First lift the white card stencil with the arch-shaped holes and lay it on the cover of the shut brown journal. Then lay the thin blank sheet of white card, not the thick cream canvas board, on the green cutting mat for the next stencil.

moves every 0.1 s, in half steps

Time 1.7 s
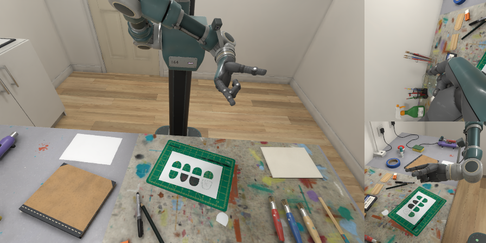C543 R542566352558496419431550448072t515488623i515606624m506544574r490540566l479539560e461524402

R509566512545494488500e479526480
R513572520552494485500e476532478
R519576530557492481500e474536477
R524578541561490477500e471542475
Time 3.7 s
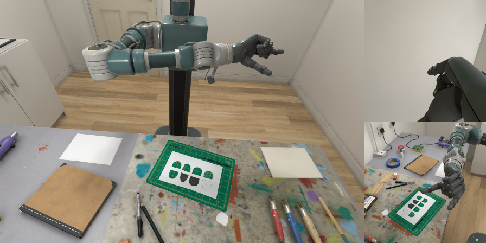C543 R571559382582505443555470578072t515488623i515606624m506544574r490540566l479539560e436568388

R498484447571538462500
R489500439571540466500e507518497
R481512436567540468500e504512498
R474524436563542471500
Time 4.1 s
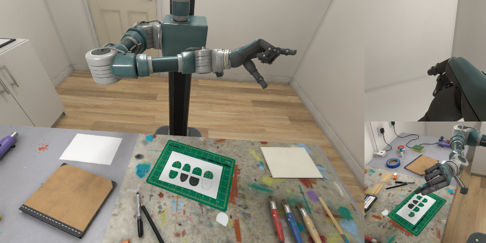C543 R568560369568519429559428537072t515488623i515606624m506544574r490540566l479539560e437571387

R467536439561544474500
R460546442557544477500
R454552448553544479500
R452556456549544481500e507478497
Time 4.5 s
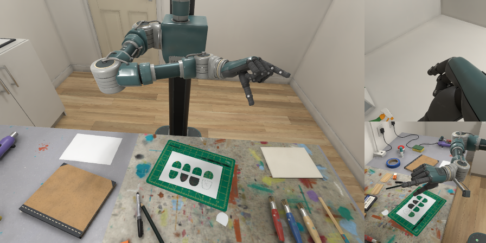C543 R560569358552537423551414493072t515488623i515606624m506544574r490540566l479539560e439579387

R449558464544544485500e505458496
R448556470538544488500e507470497
R445562478537542490500e508504498
R447556483530540493500e504500498
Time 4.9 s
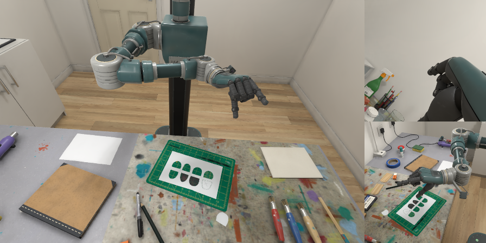C543 R547583350532558425533419452072t515488623i515606624m506544574r490540566l479539560e440575387

R449550492526536495500e506500499
R453546497523534498500e506506499
R458542500520530498500e506504499
R463538503517526499500e506502499
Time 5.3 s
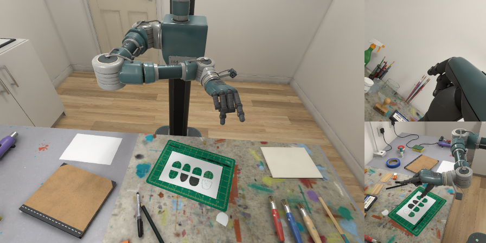C543 R537593349518569430519427434072t515488623i515606624m506544574r490540566l479539560e441576386

R466530505514524500500e506500499
R471522505510520499500e503504499
R478516505507514500500e504500500
R486514503506510501500e500506500
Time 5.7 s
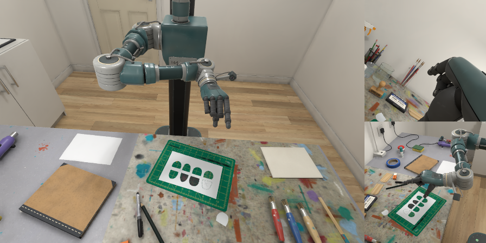C543 R531598350510574433510432427072t515488623i515606624m506544574r490540566l479539560e441576386

R493504503503506502500e503500499
R499502502
hold
hold
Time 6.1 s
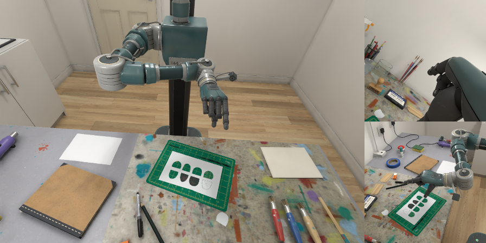C543 R530599350508574434509433426072t515488623i515606624m506544574r490540566l479539560e442576386

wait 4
R502500504
hold
hold
hold
R497512501500504500500t500505501i500495501
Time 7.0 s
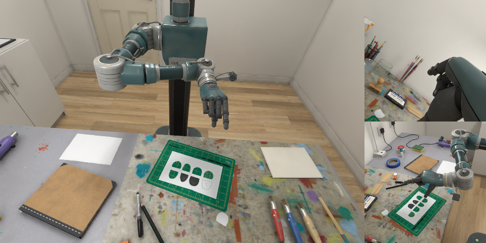C543 R530599350508574434509433426071t515488623i515605624m506544574r490540566l479539560e442576386

R492524497503506499500t500511502i500490502
R486536496504510500500t500511501i500488501
R484538495504510500500t500513500i500487500
R484542495504510500500t500510500i500489500
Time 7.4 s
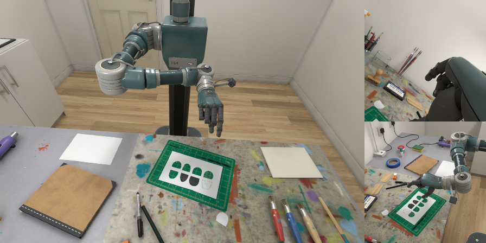C543 R527606349504576435504435424048t515503625i515589625m506544574r490540566l479539560e442580386

R483542494504510500500t500511500i500488500e498522503
R483542494504510500500t500512500i500488500e498520503
R484542495504510500500t500511500i500488500e501518503
R484542495504510500500t500510500i500489500e501522503
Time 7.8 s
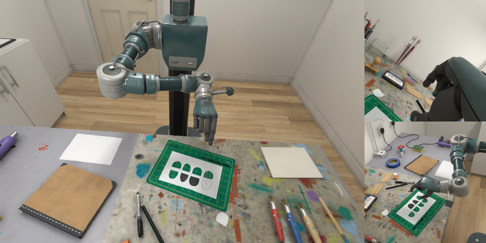C543 R523615348499578438499438422027t515516625i516574626m506544574r490540566l479539560e441584387

R484540495504510500500t500509500i500495500e498522503
R483540497506510499500t500501499i500496499e500524504
R483542497506510499500t501514497i502483496m500500498r500500498l500500498e500524504
R484542495503510499500t500502500i499499500m500500501r500500499l500500499
